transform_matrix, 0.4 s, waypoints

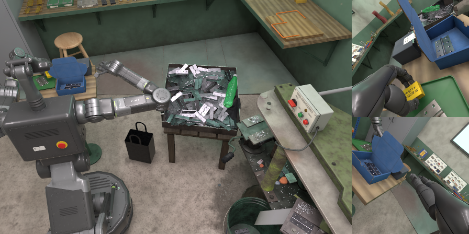R 430 -277 967, 24 9 -97, 91 33 26, 29, tips 56 104 74, 27 143 97, 5 153 102, -17 142 102, -40 122 85. L 680 137 871, 2 -6 -100, -33 94 -7, 31, tips 16 -25 124, 24 -71 125, 6 -71 125, -10 -43 56, -22 -42 51. Base. Camera -900 -457 2017, 66 -11 -74, -19 -98 -2
right matrix: -0.344 0.907 0.241 0.430 0.939 0.332 0.091 -0.277 0.003 0.258 -0.966 0.967; gripper: 0.029; thumb: 0.056 0.104 0.074; index: 0.027 0.143 0.097; middle: 0.005 0.153 0.102; ring: -0.017 0.142 0.102; little: -0.040 0.122 0.085
left matrix: -0.944 -0.329 0.019 0.680 -0.329 0.942 -0.064 0.137 0.003 -0.066 -0.998 0.871; gripper: 0.031; thumb: 0.016 -0.025 0.124; index: 0.024 -0.071 0.125; middle: 0.006 -0.071 0.125; ring: -0.010 -0.043 0.056; little: -0.022 -0.042 0.051
base: 0.000 0.000 0.000

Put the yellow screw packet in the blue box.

right matrix: -0.344 0.907 0.242 0.430 0.939 0.332 0.091 -0.277 0.002 0.259 -0.966 0.967; gripper: 0.030; thumb: 0.055 0.104 0.074; middle: 0.005 0.154 0.101; ring: -0.018 0.144 0.098; little: -0.040 0.122 0.086
left matrix: -0.944 -0.328 0.019 0.618 -0.329 0.942 -0.063 0.177 0.003 -0.066 -0.998 0.897; gripper: 0.016; thumb: 0.016 -0.039 0.121; index: 0.023 -0.064 0.124; middle: 0.006 -0.065 0.123
